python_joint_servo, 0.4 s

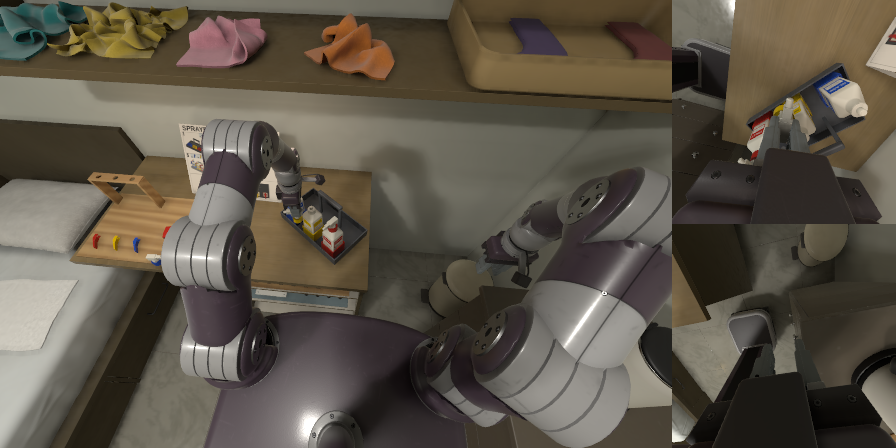R joints 33 -3 51 97 0 35 -33, 328 -359 282, 0 0 -100, 0 -100 0, 31. L joints 1 34 31 78 0 37 97, 499 197 221, 0 0 -100, 99 14 0, 16. Torso joints 826. Base. Camera 12 8 909, 55 6 -84, 11 -99 0
right.servo_j([0.567, -0.050, 0.893, 1.686, 0.000, 0.616, -0.571])
right.gripper.move(0.031)
left.servo_j([0.018, 0.585, 0.541, 1.363, -0.002, 0.651, 1.690])
left.gripper.move(0.016)
torso.move(0.826)
base.move(0.000, 0.000, 0.000)

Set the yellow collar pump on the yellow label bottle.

right.servo_j([0.566, -0.048, 0.892, 1.684, 0.001, 0.616, -0.570])
left.servo_j([-0.057, 0.600, 0.450, 1.282, -0.001, 0.814, 2.494])
left.gripper.move(0.000)
